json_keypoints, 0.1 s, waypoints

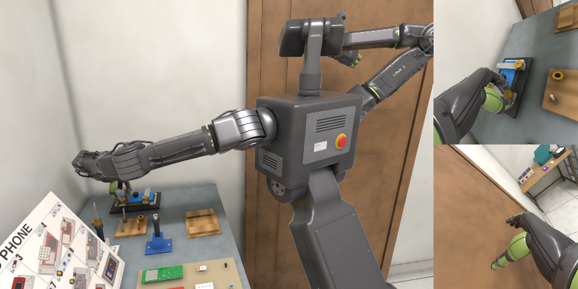R 215 -382 586, 82 -55 -14, -57 -80 -20, 96, tips 15 -12 123, 21 106 124, 4 106 125, -13 107 122, -28 104 102. L 451 523 58, 1 -1 -100, -43 90 -1, 18, tips 16 -30 124, 23 -63 125, 6 -61 124, -10 -43 56, -22 -42 51. Base. Camera -529 609 578, 84 -45 -32, -48 -88 -2
{"right": {"points": [116.9, -315.9, 603.0, 248.6, -336.0, 597.5, 182.3, -428.3, 574.0], "thumb": [14.9, -12.0, 123.1], "index": [21.1, 105.7, 124.2], "middle": [3.9, 106.3, 125.3], "ring": [-12.5, 106.7, 121.6], "little": [-28.1, 104.4, 102.2]}, "left": {"points": [450.5, 523.5, 178.5, 443.1, 539.6, 58.3, 459.2, 505.7, 58.6], "thumb": [16.3, -29.6, 124.2], "index": [23.4, -62.8, 125.4], "middle": [5.8, -61.4, 124.1], "ring": [-10.0, -43.0, 55.9], "little": [-21.7, -41.9, 50.7]}, "base": [0.0, 0.0, 0.000]}

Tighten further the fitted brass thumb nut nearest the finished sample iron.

{"right": {"points": [118.3, -316.8, 603.2, 249.9, -336.9, 597.6, 183.7, -429.2, 574.0]}, "left": {"points": [451.2, 523.4, 178.3, 448.6, 533.1, 58.2, 454.8, 511.5, 58.4], "thumb": [11.4, -46.8, 118.2], "index": [21.8, -52.0, 121.9], "middle": [6.1, -55.5, 122.1], "ring": [-10.1, -43.2, 55.7], "little": [-21.4, -41.9, 50.7]}, "base": [0.1, 0.0, 0.000]}
